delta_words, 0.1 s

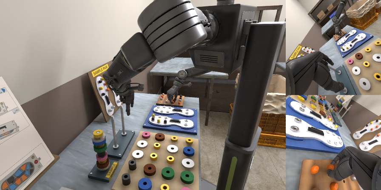R 197 547 1114, 0 100 0, -83 0 -56, 5, tips 13 26 104, 13 51 104, 5 37 60, -8 33 53, -18 33 48. L -63 334 631, 0 100 0, -14 0 -99, 38, tips 13 -5 104, 12 -73 105, 5 -36 63, -9 -33 55, -18 -33 50. Base. Camera 572, -1 40 92, 100 3 0

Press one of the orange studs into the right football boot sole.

R left 2 up 11 near 2 tipaway 0 close 5t501511497i501492498m500500498r500500498l501500499 L right 0 close 1t500501500i500499500m500500500r500500500l500500500 B500500500
